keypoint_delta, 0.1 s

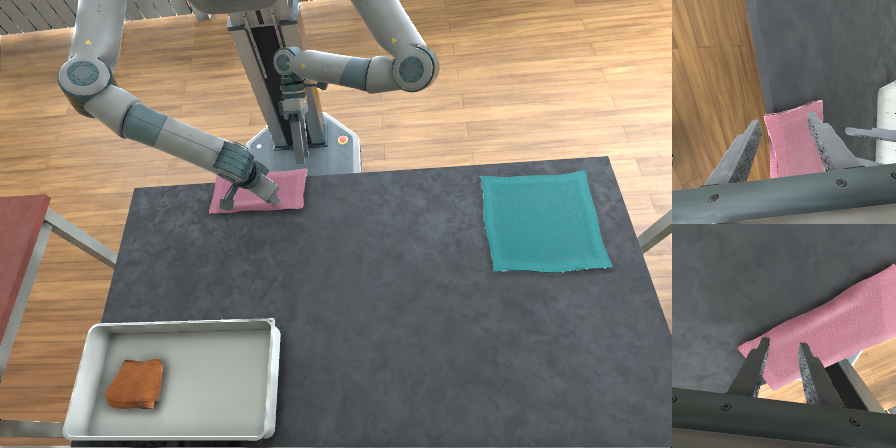R -303 979 594, 2 97 24, -80 -13 59, 40. L -217 996 733, 1 77 -64, 0 -64 -77, 65. Base. Camera 1056, -11 89 45, 99 12 0

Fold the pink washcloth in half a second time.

R530500508481505475514501505 L497526545500452479499477454 B500500500
